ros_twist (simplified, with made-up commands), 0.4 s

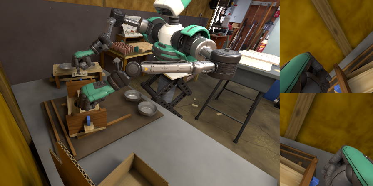R 637 29 170, 28 10 -96, 96 -5 27, 0, tips 21 44 81, 17 47 124, 6 44 74, -10 40 66, -22 39 60. L 644 345 167, 27 -11 -96, -96 1 -27, 0, tips 21 -44 80, 17 -48 124, 6 -43 74, -10 -40 66, -22 -39 60. Base. Camera 680 763 502, -43 -72 -53, -89 45 11

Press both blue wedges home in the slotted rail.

right_twist: {linear: {x: -0.007, y: 0.001, z: -0.010}, angular: {x: 0.00, y: 0.00, z: 0.00}}
right_gripper: {position: 0.000}
right_thumb: {thumb_x: 0.000, thumb_y: 0.000, thumb_z: 0.000}
right_index: {index_x: 0.000, index_y: 0.003, index_z: 0.000}
right_middle: {middle_x: 0.000, middle_y: 0.000, middle_z: 0.000}
right_ring: {ring_x: 0.000, ring_y: 0.000, ring_z: 0.000}
right_little: {little_x: 0.000, little_y: 0.000, little_z: 0.000}
left_twist: {linear: {x: 0.001, y: 0.000, z: -0.013}, angular: {x: 0.00, y: 0.00, z: 0.00}}
left_gripper: {position: 0.000}
left_thumb: {thumb_x: 0.000, thumb_y: 0.000, thumb_z: 0.000}
left_index: {index_x: 0.000, index_y: 0.000, index_z: 0.000}
left_middle: {middle_x: 0.000, middle_y: 0.000, middle_z: 0.000}
left_ring: {ring_x: 0.000, ring_y: 0.000, ring_z: 0.000}
left_little: {little_x: 0.000, little_y: 0.000, little_z: 0.000}
cmd_vel: {linear: {x: 0.000, y: 0.000}, angular: {z: 0.000}}
